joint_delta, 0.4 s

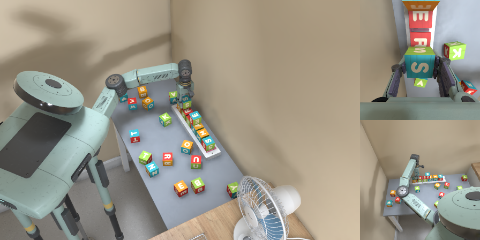R joints -12 95 81 74 87 100 67, 774 -263 123, 0 0 -100, -76 65 0, 50. Torso joints 607. Camera -559 -819 1620, 60 27 -75, 39 -92 -1

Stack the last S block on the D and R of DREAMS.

R498491507505504493499490
